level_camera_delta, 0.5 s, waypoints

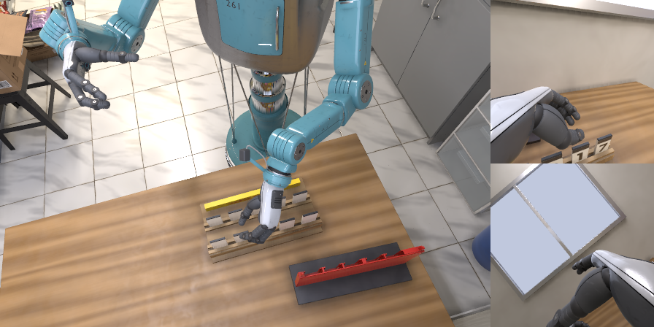R -272 455 428, 96 6 -29, -28 -13 -95, 96, tips 15 -12 123, 21 106 124, 4 106 125. L -61 773 231, -63 75 -20, -29 1 96, 17, tips 15 -31 124, 24 -63 125, 6 -63 125. Base. Camera 940, -7 88 46, 100 8 0

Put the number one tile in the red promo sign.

R500500500 L491501497502504498501t500500500i500499501m501500499 B500500500
